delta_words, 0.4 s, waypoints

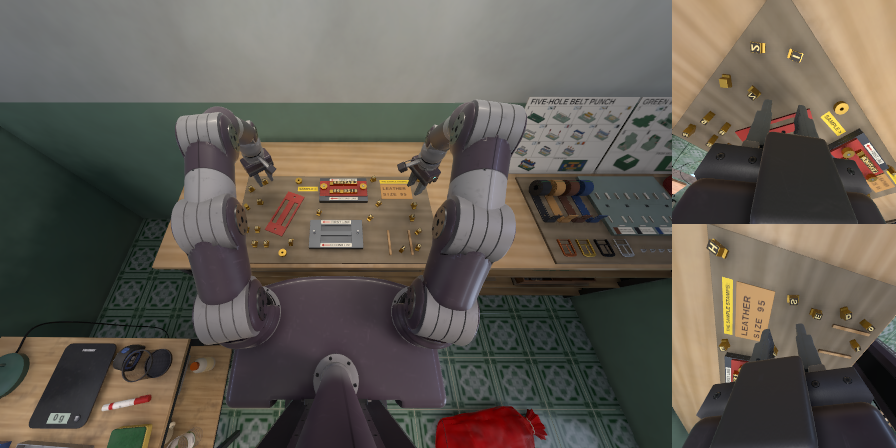R 290 666 504, 0 100 0, 43 0 -90, 34. L -275 685 554, -1 100 3, 80 -1 60, 34. Base. Head 0 62. Camera 793, 0 88 47, 100 0 0

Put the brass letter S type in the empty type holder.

R right 38 down 55 near 12 cw 10 L left 30 down 38 away 47 tipaway 2 cw 9 tipleft 2 B500500500 E500499
